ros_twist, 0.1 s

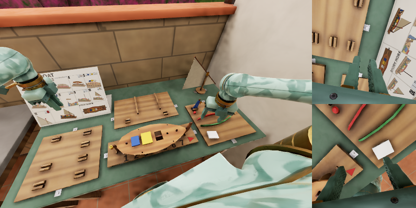R 286 -400 132, 1 0 -100, -63 -77 -1, 69. L 601 253 200, 0 0 -100, 99 -16 0, 16. Base. Head -24 49. Camera 134 -32 567, 60 -27 -75, -41 -91 0

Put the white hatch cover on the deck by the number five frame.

right_twist: {linear: {x: -0.091, y: -0.062, z: -0.077}, angular: {x: 0.01, y: 0.00, z: 0.45}}
right_gripper: {position: 0.069}
left_twist: {linear: {x: 0.000, y: 0.000, z: 0.000}, angular: {x: 0.00, y: 0.00, z: 0.00}}
left_gripper: {position: 0.016}
cmd_vel: {linear: {x: 0.000, y: 0.000}, angular: {z: 0.00}}
head: {pan: 0.00, tilt: 0.00}
